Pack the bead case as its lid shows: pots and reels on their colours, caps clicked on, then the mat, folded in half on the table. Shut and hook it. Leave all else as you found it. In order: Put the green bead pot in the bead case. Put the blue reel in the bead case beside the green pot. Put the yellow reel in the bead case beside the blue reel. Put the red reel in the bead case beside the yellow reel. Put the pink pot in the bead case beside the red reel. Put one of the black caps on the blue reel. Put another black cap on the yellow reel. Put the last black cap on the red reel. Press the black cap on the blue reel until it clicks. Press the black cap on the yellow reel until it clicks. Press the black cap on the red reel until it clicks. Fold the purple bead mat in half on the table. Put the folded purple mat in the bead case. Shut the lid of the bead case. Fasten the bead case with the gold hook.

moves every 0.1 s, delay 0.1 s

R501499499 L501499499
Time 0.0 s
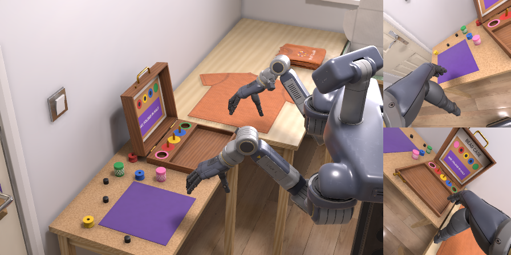C533 R553780703500600500401500515096t515488623i521606624m504606625r487607622l472604602e624787681 L514782591500600500599500485096t515512623i521394624m504394625r487393622l472396602e593785582

hold
Li501500500r500511501l500502501
Li502500500m501500500r500542494l502524507
Li502500500m502500500r502563467l506554496
Lr503551448l507561468
Lr502523457l505538455
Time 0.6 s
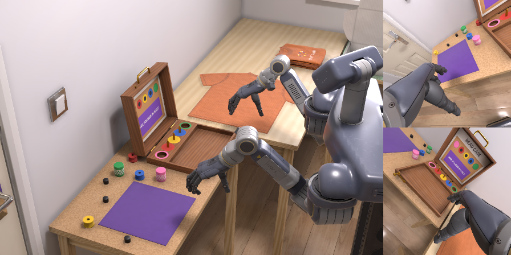C533 R553780703500600500401500515096t515488623i521606624m504606625r487607622l472604602e624787681 L514782591500600500599500485096t515512623i523395624m505394625r488450602l476438605e593785582

Ll501511465
Ll500500486
Lr500500498l500499494
Lr500500498
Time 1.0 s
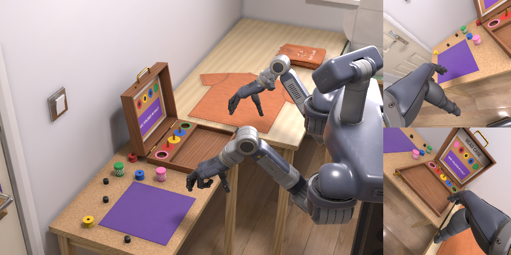C533 R553780703500600500401500515096t515488623i521606624m504606625r487607622l472604602e624787681 L514782591500600500599500485096t515512623i523394624m506394625r490461570l478462563e593785582

Ri501500500r500489501l500498501 Lr500500498
Ri502500500m501500500r500458494l502476507 Lr500500498
Ri502500500m502500500r502437467l506446496
Rm502500500r503450448l507439468 Lr500500498
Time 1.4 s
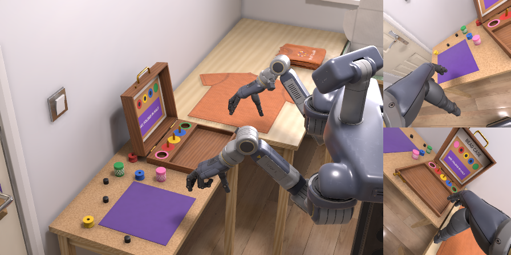C533 R553780703500600500401500515096t515488623i523605624m504606625r487577620l473589608e624787681 L514782591500600500599500485096t515512623i523394624m506394625r490461568l478461560e593785582

Rr502477457l505462455 Lr500499499
Rl501489465 Lr500499499
Rl500500486
Rr500500498l500502495
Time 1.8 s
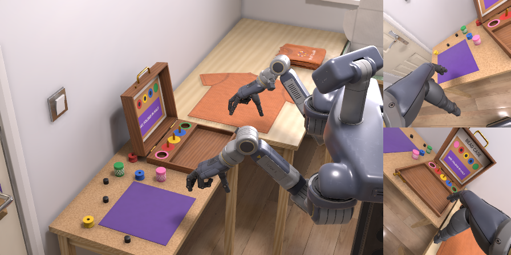C533 R553780703500600500401500515096t515488623i523606624m506606625r490539571l479538566e624787681 L514782591500600500599500485096t515512623i523394624m506394625r490460567l478461560e593785582

Rr500500498l500501497 B502497497
Rr500500498 B508488490
Rr500500498 B515476480
Rl501500499 L499501503 B521464471
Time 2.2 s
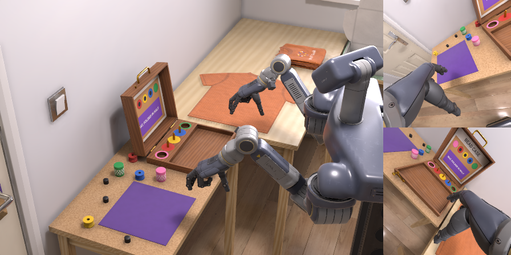C533 R554780705500600500401500516096t515488623i523606624m506606625r490539569l478539561e624787683 L513782593500600500599500484096t515512623i523394624m506394625r490460566l478461560e592785584

Rr500500499 B526455464
Rr500501499 B529450460
B530448458
Rr500501499 B530449459
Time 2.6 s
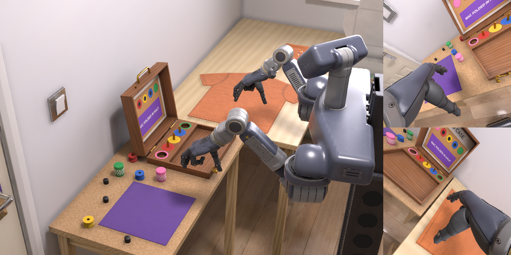C533 R560780733500600500403500526096t515488623i523606624m506606625r490539567l479539560e628787702 L508782625500600500597500474096t515512623i523394624m506394625r490460566l478461560e586785606

B528454462
B523461467
B517470475
B511482485
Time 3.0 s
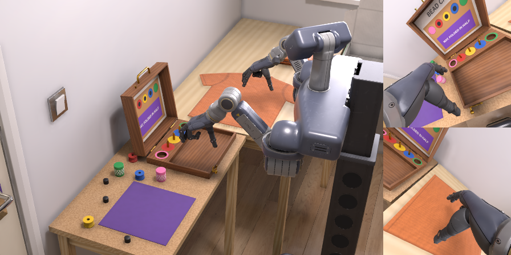C533 R572781763500600499408500538096t515488623i523606624m506606625r490540566l479539560e637787725 L507782663500600499592500462096t515512623i523394624m506394625r490460566l478461560e582785636

B504493494
hold
hold
hold
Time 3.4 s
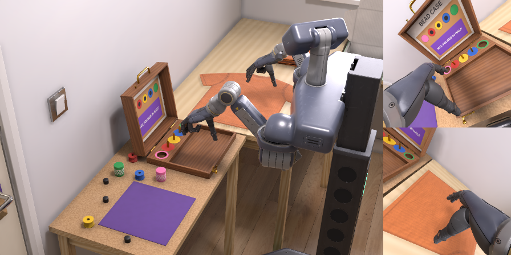C533 R575780766500600500408500540096t515488623i523606624m506606625r490540566l479539560e638787727 L507782667500600500592500460096t515512623i523394624m506394625r490460566l478461560e582785638

hold
hold
hold
hold
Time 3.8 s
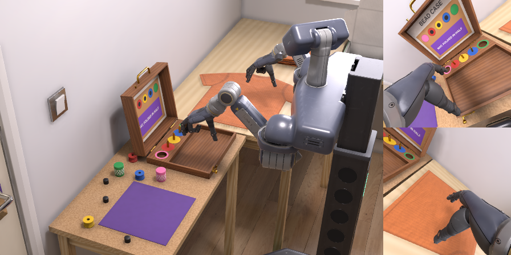C533 R574780767500600500408500540096t515488623i523606624m506606625r490540566l479539560e637787727 L507782668500600500592500460096t515512623i523394624m506394625r490460566l478461560e582785638

hold
L499499499
L497496501502500501500
L494492501503499502500e492501502
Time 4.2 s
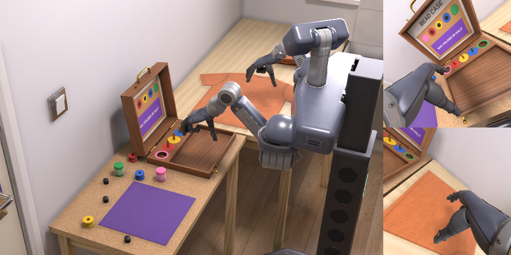C533 R574780767500600500408500540096t515488623i523606624m506606625r490540566l479539560e637787727 L507782668500600500592500460096t515512623i523394624m506394625r490460566l478461560e582784639

L491489501504499502500e486502502
L488486502506499503500e483502502
L485483503507498504500e480502502
L482480502508498505500e476502502
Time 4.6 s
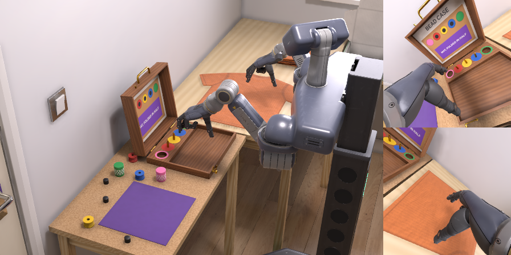C533 R574780767500600500408500540096t515488623i523606624m506606625r490540566l479539560e637787727 L502777669496600507592507462096t515512623i523394624m506394625r490460566l478461560e574785640

L481477502508499505500e472502502
L480475501508499506500e469502500
L479473500508499507500e466502497
L478473499508499507500e464503495
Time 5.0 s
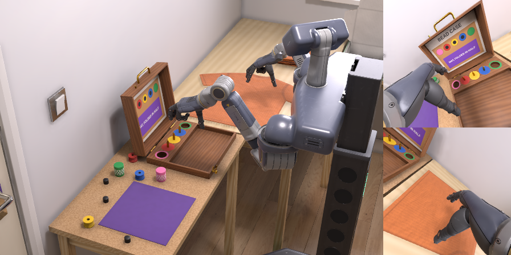C533 R574780767500600500408500540096t515488623i523606624m506606625r490540566l479539560e637787727 L494768671489598517592517465096t515512623i523394624m506394625r490460566l478461560e565786640

L479474497508500508500e462503492
L480475496507501508500e460504488
L481478495505501507500e459503485
L482482494503501507500e459502481
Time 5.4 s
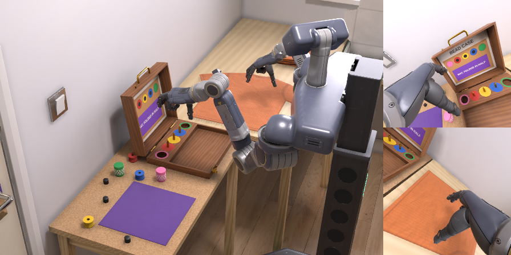C533 R574780767500600500408500540096t515488623i523606624m506606625r490540566l479539560e637787727 L483755671476593528589532468096t515512623i523394624m506394625r490460566l478461560e543787635

L484486493502501506500e460503477
L485491492501502505500e461503473
L486497491499502504500e463503469
L487503489497502502500e466502466
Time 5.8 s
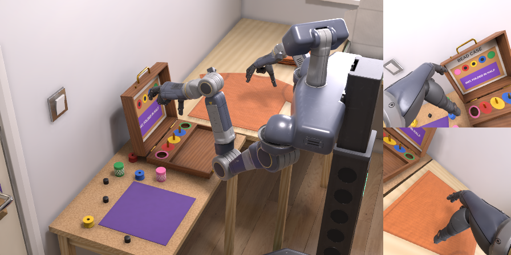C533 R574780767500600500408500540096t515488623i523606624m506606625r490540566l479539560e637787727 L476750668469590530585540467096t515512623i523394624m506394625r490460566l478461560e526788624

L488509488496502501500e470501464
L489514486495502499500e473502463
L490519484494502497500e476501462
L491523482494501496500e480500461
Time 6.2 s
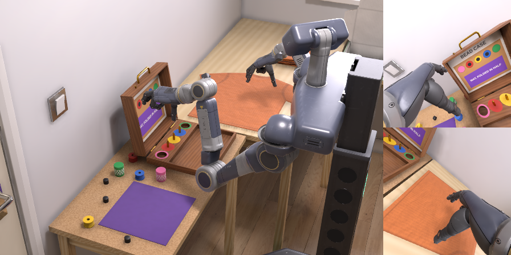C533 R574780767500600500408500540096t515488623i523606624m506606625r490540566l479539560e637787727 L470755663470592524584538461096t515512623i523394624m506394625r490460566l478461560e514788607

L493526481493500495500e485500461
L495528479493500493500e488499462
L496529478494499492500e491499463
L497529477494499492500e494500466
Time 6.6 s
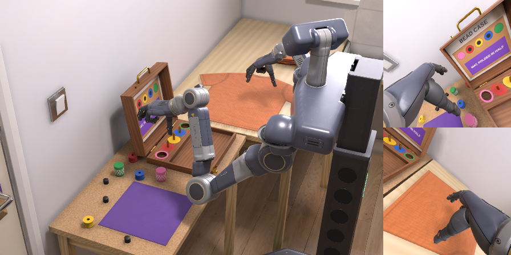C533 R574780767500600500408500540096t515488623i523606624m506606625r490540566l479539560e637787727 L467767655478597514587526458096t515512623i523394624m506394625r490460566l478461560e508789590

L499528478494499492500e496500469
L501527479495498492500e498499472
L501524480495498492500e500499475
L502521481496498492500e501499479
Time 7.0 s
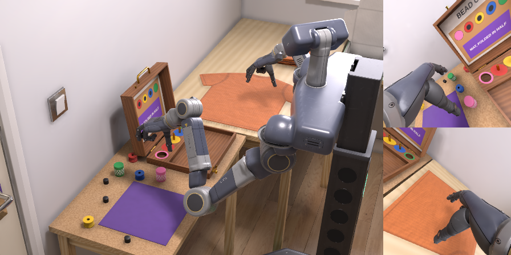C533 R574780767500600500408500540096t515488623i523606624m506606625r490540566l479539560e637787727 L467780645490599505590512458096t515512623i523394624m506394625r490460566l478461560e508789578

L503517484497498494500e501499482
L503513487498499495500e501500486
L502509491498499496500e500499491
L501506494e500499495
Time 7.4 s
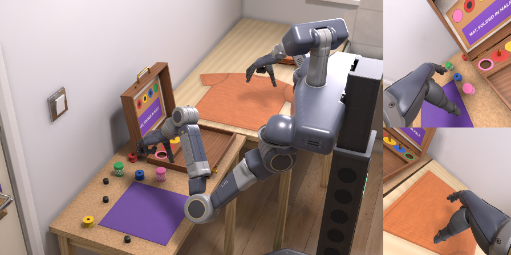C533 R574780766500600500408500540096t515488623i523606624m506606625r490540566l479539560e637787727 L469787639499600501592501460096t515512623i523394624m506394625r490460566l478461560e508788571

hold
hold
hold
hold
hold
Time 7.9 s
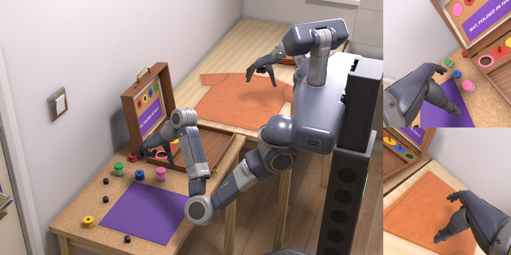C533 R574780767500600500408500540096t515488623i523606624m506606625r490540566l479539560e637787727 L469788638500600500592500461096t515512623i523394624m506394625r490460566l478461560e508788571

L501499498
hold
L501499498
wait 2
Rt500505501i500491501m500494500 L492502503t500495501i500509501m500506500
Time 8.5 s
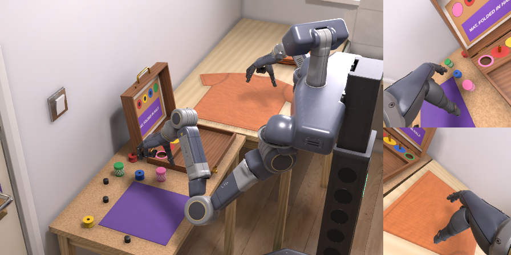C533 R574780766500600500408500540096t515488623i523606624m506606625r490540566l479539560e637787727 L469788638500600500592500461096t515512623i523394624m506394625r490460566l478461560e508789571

Rt500512501i500485501m500488500 L482506507t500488501i500515501m500512500
Rt500512501i501486500m500488500 L471509512t500488501i501514500m500512500
Rt500513500i501489500m500488500 L462511517t500487500i501511500m500512500
Rt500512500i500488500m500488500 L458513519500500500500t500488500i500505500m500512500
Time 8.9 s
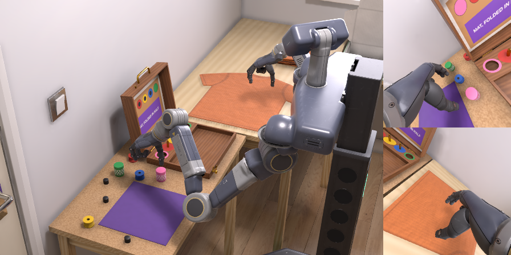C533 R574780766500600500408500540074t515501624i524589625m506593625r490540566l479539560e637787727 L457792643500600500592500461074t515499624i524411625m506407625r490460566l478461560e506786574

Rt500513500i500487500m500488500 L457513519t500494500i500505500m500505500e488485514
Rt500512500i500489500m500488500 L458512518t500495500m500505500e488484515
Rt500510500i500495500m500490500 L460511517t500491500i500505500m500504500r500500499l501500499e489484517
Rt500503500i500498500m500495500 L469509514t500498500i500501500m500503500r500500499
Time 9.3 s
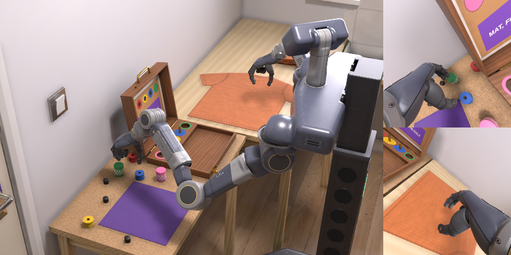C533 R574780766500600500408500540045t515516624i524575625m506578625r490540566l479539560e637787727 L439798652501600499592499461058t515489624i524417625m506416625r490460566l479461560e500779581

Rt500502500m500497500 L479506509t500490499i499505500m500505499r500500499
Rt500502500i500497500m500498500 L490502504t500503500i500499500m501500500r500500501
Rt501512498i499493499m500493498r500500497l500500498 Lr500500501
Rt500503500i500498500m500498500r500500499l500499500 L500499499501500500500
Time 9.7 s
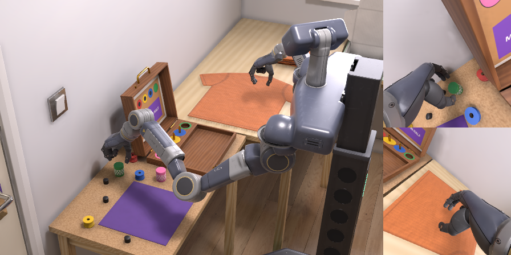C533 R574780767500600500408500540040t515519624i524573625m506574625r490540566l479539560e638787727 L433799655501600499592499461052t515486624i523419625m506418625r490460566l479461559e499777584

Rt500498500i500502500m500502500 Lm500499500
Rr500500501l500500501
Rm500502500
Ri500501500
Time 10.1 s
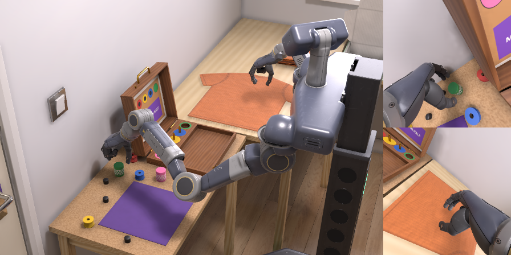C533 R574780767500600500408500540040t515519624i524574625m506575625r490540566l479539560e638787727 L433799655501600500592499461057t515489624i524417625m507417625r490460566l479461559e499777584

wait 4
R501499498
hold
hold
hold
L501508499t500495500i500505500m500505500
L501517499
L500520499t500495500i500505500m500505500
